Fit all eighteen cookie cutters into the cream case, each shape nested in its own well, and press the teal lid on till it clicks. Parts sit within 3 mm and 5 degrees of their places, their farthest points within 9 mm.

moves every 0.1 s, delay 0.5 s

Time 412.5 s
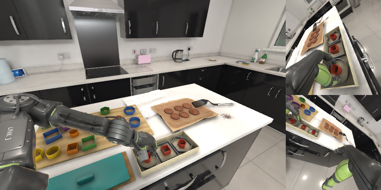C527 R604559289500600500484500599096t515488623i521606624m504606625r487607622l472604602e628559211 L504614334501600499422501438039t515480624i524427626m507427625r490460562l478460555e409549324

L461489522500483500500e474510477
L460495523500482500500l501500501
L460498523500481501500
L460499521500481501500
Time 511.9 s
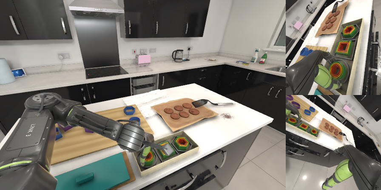C527 R604559289500600500484500599096t515488623i521606624m504606625r487607622l472604602e628559212 L504613334497600499463498407064t515494624i524414625m506415625r490459557l478459551e422552332

L471477516500491500500r500500502
L460487524500488500500r500500502l500500502
L454494527500487500500r500500502
L453498527500486500500
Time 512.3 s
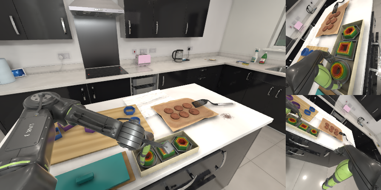C527 R604559289500600500484500599096t515488623i521606624m504606625r487607622l472604602e628559212 L503609334497600499464498407069t515495624i524411625m506411625r490459562l479461557e420550331

L454500527501486500500r500501501
L455499526501486500500
L454499524500486500500
L452499522500486500500
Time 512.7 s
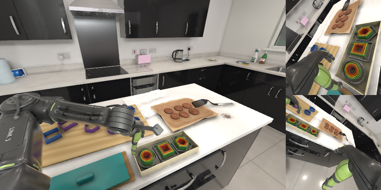C527 R604559289500600500484500599096t515488623i521606624m504606625r487607622l472604602e628559212 L490600342498600498478498403076t515499624i524408625m506407625r490459565l479461559e406552322

L450499519501486500500
L450498515501487500500
L449498512501487501500e485509475
L448499510501486501500e488511476
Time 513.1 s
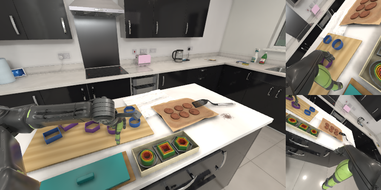C527 R605559289500600500484500599096t515488623i521606624m504606625r487607622l472604602e629559212 L470600354499600498499498400077t515499624i524408625m506407625r490460566l478461560e394556310

L449499507501486500500e489511476
L449499503500486500500e490510477
L447499500500486500500
L447499497501486501500
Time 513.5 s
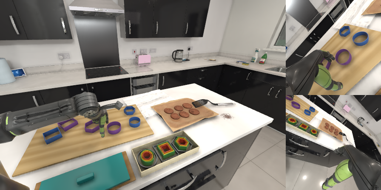C527 R605558289500600500484500599096t515488623i521606624m504606625r487607622l472604602e629560212 L449600363500600498519498402077t515499624i524408625m506407625r490460566l478461560e387560298

L448498495501486501500
L448498495501486500500
L449499495501487500500e497508483
L451502495500487501500e498509486
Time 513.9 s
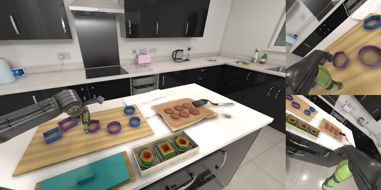C527 R605558289500600500484500599096t515488623i521606624m504606625r487607622l472604602e629559212 L426600366500600499540499408077t515499624i524408625m506407625r490460566l478461560e382564288

L459506496500489501500e498504488
L468509497500491500500e498502490
L481509497
L493508498501498501500
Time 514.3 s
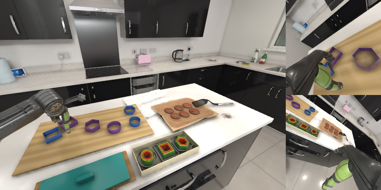C527 R605558289500600500484500599096t515488623i521606624m504606625r487607622l472604602e629559212 L403600365500600500558500419077t515499624i524408625m506407625r490460566l478461560e379567278

L498504499
hold
L501499499500500500500
hold
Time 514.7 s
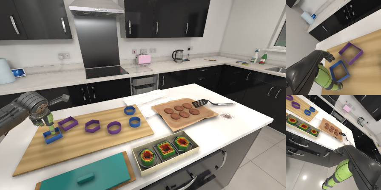C527 R605558289500600500484500599096t515488623i521606624m504606625r487607622l472604602e629559212 L386604364501600499570499429077t515499624i524408625m506407625r490460566l478461560e379568274

hold
L501498499
L502497499
hold
L502498499
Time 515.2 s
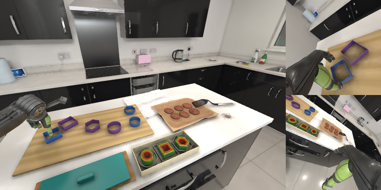C527 R605558289500600500484500599096t515488623i521606624m504606625r487607622l472604602e629559212 L385606364500600500571500429077t515499624i524408625m506407625r490460566l478461560e379568273

hold
hold
hold
L501503498
L502507498499500499500
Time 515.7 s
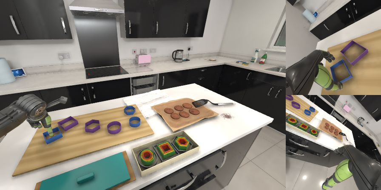C527 R605558289500600500484500599096t515488623i521606624m504606625r487607622l472604602e629559212 L385605364500600500571500429077t515499624i524408625m506407625r490460566l478461560e379568274

L502510498
L501512499t500494500i500505500m500506500
L501508499t500490500m500510500
L501503499t500495500i500505500m500505500
Lt500495500i500505500m500505500
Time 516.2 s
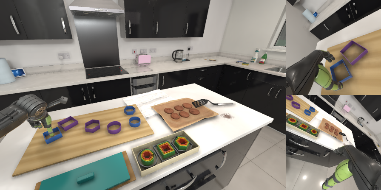C527 R605558289500600500484500599096t515488623i521606624m504606625r487607622l472604602e629559212 L386607364500600500571500429077t515499624i524408625m506407625r490460566l478461560e379568274

L500500498t500501500i500505500m500499500
Lt500496500i500501500m500502500
Lt501491500i499502500m500504499r500500497l501499498
L500498499t501489500i499502500
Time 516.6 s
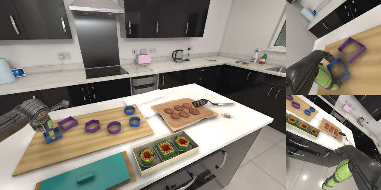C527 R605558289500600500484500599096t515488623i521606624m504606625r487607622l472604602e629559212 L386611364501600499571499429066t515493624i524412625m506413625r490460566l478461560e379568273

L500493499i500504500m500505499r500500497l501499497
L501485499i500505500r500500497l501500497
L506474499500502500500t500491500
L512467498500505500500r500500497l500500498e501500505
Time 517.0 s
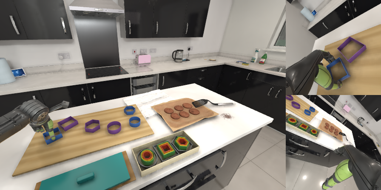C527 R605558289500600500484500599096t515488623i521606624m504606625r487607622l472604602e629559212 L386611364501600499571499429065t515494624i524414625m506413625r490460566l478461560e379568273

L526472495501510500500m500505500r500499497l500500498e501502503
L540483493501516500500e501501502
L546492493500518501500r500499497l500499498e500500502
L546497493500518500500e501501504
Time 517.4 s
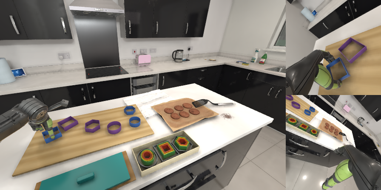C527 R605558289500600500484500599096t515488623i521606624m504606625r487607622l472604602e629559212 L386607364501600499570499429064t515493624i524414625m506414625r490460562l479460556e379568274

L546499493500518500500
L546499493500519500500r500499499l500499498
L546499492500519500500
L546499492500518499500
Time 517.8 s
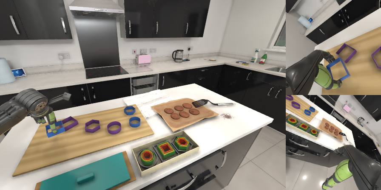C527 R605558289500600500484500599096t515488623i521606624m504606625r487607622l472604602e629560212 L399598362500600500556500417064t515493624i524414625m506414625r490459559l479460554e379568275

L546498493500518499500r500499499e505497517
L546499493500518500500e506497520
L546499493500518500500
L545499493500518500500
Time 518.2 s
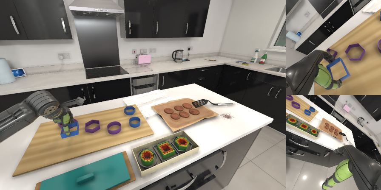C527 R605559289500600500484500599096t515488623i521606624m504606625r487607622l472604602e629559212 L419598359500600500531500405064t515493624i524414625m506414625r490458557l478459552e379567278

L546499493500518499500
L546499492500518499500
L546499492500518500500
L546498492500518500500
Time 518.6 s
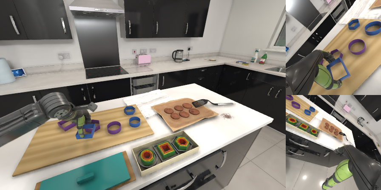C527 R605558289500600500484500599096t515488623i521606624m504606625r487607622l472604602e629559212 L439597356499600500504500400064t515493624i524414625m506414625r490457556l478458551e381565286

L546498492500518499500
L546499492500519499500
L546499492500519499500
L545499492501518499500e524487528
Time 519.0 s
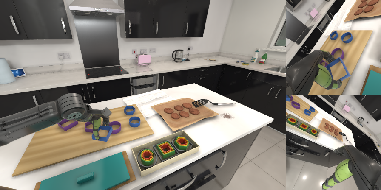C527 R605558289500600500484500599096t515488623i521606624m504606625r487607622l472604602e629559212 L460597353500600500476500403064t515493624i524414625m506414625r490457556l478458551e386560297

L545499492501518500500e528486528
L546498492500518500500e530487528
L545499492500518500500e531491526
L545498492500518499500e534490524
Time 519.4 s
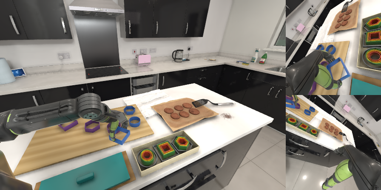C527 R605558289500600500484500599096t515488623i521606624m504606625r487607622l472604602e629559212 L480597349499600500450499414064t515493624i524414625m506414625r490457556l478458551e395556310

L545500492500518499500
L543502493500517499500
L537506493500515499500
L529509494500512499500
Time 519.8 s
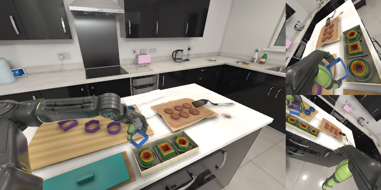C527 R605559289500600500484500599096t515488623i521606624m504606625r487607622l472604602e628559212 L500597346499600500428499431064t515493624i524414625m506414625r490457556l478458551e408550322

L516510497501507499500
L506509498
L501505499500501500500
hold
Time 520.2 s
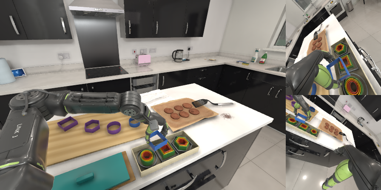C527 R604558289500600500484500599096t515488623i521606624m504606625r487607622l472604602e628559212 L519599343499600500412499452064t515493624i524414625m506414625r490457556l478458551e422548331

hold
hold
hold
hold
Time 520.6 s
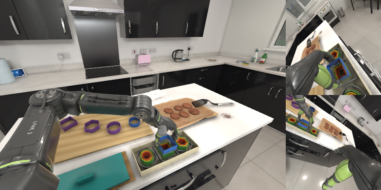C527 R604558289500600500484500599096t515488623i521606624m504606625r487607622l472604602e628559212 L525603342500600500408500460064t515493624i524414625m506414625r490457556l478458551e426549333

L497499499
hold
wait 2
L500501501
L501504501499501500500
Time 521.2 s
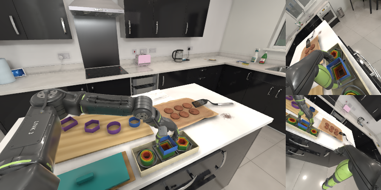C527 R604558289500600500484500599096t515488623i521606624m504606625r487607622l472604602e628559212 L526603342500600500408500461064t515493624i524414625m506414625r490457556l478458551e426550333

L500507500
L499510500t499490499i500504500
L499513500
L500514499e501501501
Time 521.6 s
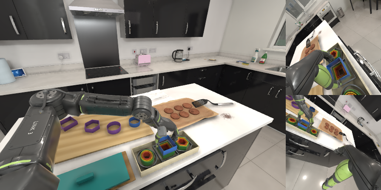C527 R604558289500600500484500599096t515488623i521606624m504606625r487607622l472604602e628559212 L525603342500600500408500461064t515493624i524414625m506414625r490457556l478458551e426550333

L500511499e502501501
L500508499
hold
hold
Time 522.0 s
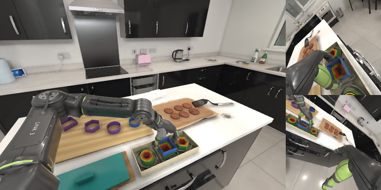C527 R604558289500600500484500599096t515488623i521606624m504606625r487607622l472604602e628559212 L525608343500600499408499462064t514492624i524414625m506414625r490457556l478458551e427552334

L499499500t501491500
hold
L499499499t501493500i500503500m500504499
Lt500498500i500501500m500501500
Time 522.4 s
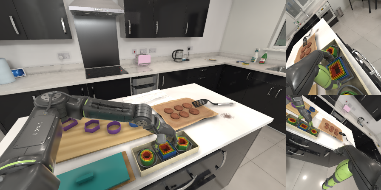C527 R604558289500600500484500599096t515488623i521606624m504606625r487607622l472604602e628559212 L526612343500600499408499462064t514492624i524414625m506414625r490457556l478458551e427552334

L499498499t500501500i500499500m500499500
Lt500503500i500497500m500497500
Lt500504500i500495500m500495500
Lm500496500
Li500499500m500499500r500500503l500501503
Lr500501504
